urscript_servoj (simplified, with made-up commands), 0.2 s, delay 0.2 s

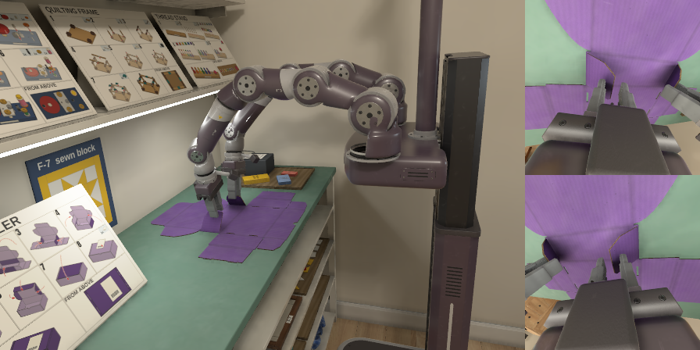R joints -12 67 10 60 21 42 -4, 562 -25 60, -2 24 -97, 1 -97 -24, 27. L joints -2 66 8 68 23 40 -16, 563 116 61, 0 -25 -97, 0 -97 25, 27. Torso joints 808. Base. Camera -45 1172 561, 36 -88 -31, -93 -36 -8
right: servoj([-0.2132, 1.1721, 0.1768, 1.0541, 0.3669, 0.7351, -0.0725])
right: rq_move(181)
left: servoj([-0.0338, 1.1517, 0.1342, 1.1816, 0.3954, 0.7061, -0.2722])
left: rq_move(182)
set_torso([0.808])
set_base([0.000, 0.000, 0.0000])

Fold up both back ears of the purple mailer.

right: servoj([-0.2171, 1.2232, 0.1950, 1.0166, 0.4849, 0.6997, -0.1682])
right: rq_move(189)
left: servoj([-0.0393, 1.2026, 0.1524, 1.1436, 0.5134, 0.6849, -0.3701])
set_torso([0.809])
set_base([0.001, 0.000, -0.0001])
